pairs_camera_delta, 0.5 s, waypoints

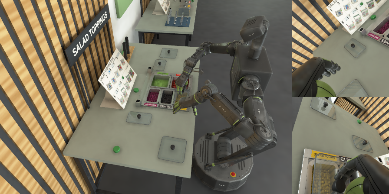R 270 -41 1629, 4 73 68, -68 52 -51, 21, tips 15 29 125, 23 64 125, 6 65 126, -10 43 56, -22 42 50. L 224 82 1235, 5 73 68, 93 21 -30, 96, tips 15 10 124, 21 -104 125, 4 -104 126, -13 -105 122, -27 -100 105. Base. Camera 2019, -5 -73 -68

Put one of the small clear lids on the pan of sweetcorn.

R: position x=+1 y=+7 z=+6 rotation rx=+1.7 ry=-1.5 rz=+0.0 grip=-15 thumb thumb_x=+0 thumb_y=+17 thumb_z=-5 index index_x=-1 index_y=-8 index_z=-2 middle middle_x=-1 middle_y=-11 middle_z=-5 ring ring_x=+0 ring_y=+0 ring_z=+0 little little_x=+0 little_y=+0 little_z=+0 | L: position x=+0 y=+0 z=+0 rotation rx=-0.1 ry=+0.0 rz=+0.0 thumb thumb_x=+0 thumb_y=+0 thumb_z=+0 index index_x=+0 index_y=+0 index_z=+1 middle middle_x=+0 middle_y=+0 middle_z=+0 ring ring_x=+1 ring_y=+0 ring_z=+0 little little_x=-1 little_y=-2 little_z=-2 | base forward=+0 left=+0 turn_left=+0.0
